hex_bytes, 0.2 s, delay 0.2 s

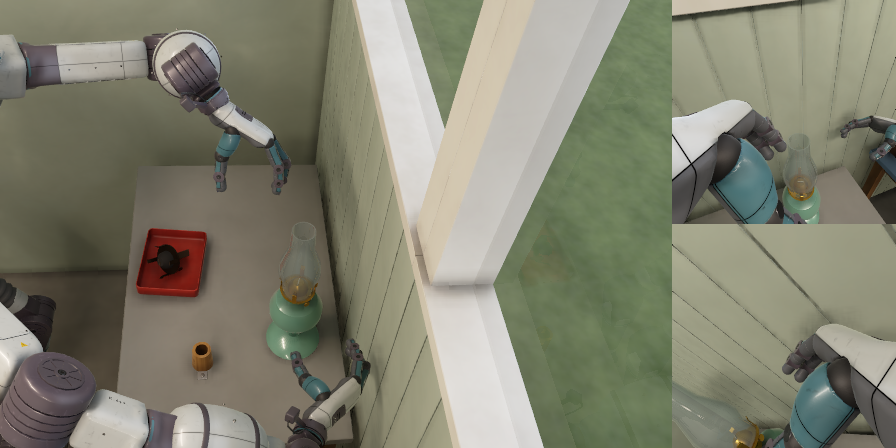R 107 1255 708, -26 21 94, 96 2 26, 96, tips 22 0 153, 30 116 155, 6 116 154. L -69 1043 971, 3 90 -43, -100 -1 -8, 90, tips 21 -2 153, 30 -113 155, 5 -113 155. Base. Camera 2292, 8 76 64, 99 -10 0

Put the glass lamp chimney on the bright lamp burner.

done
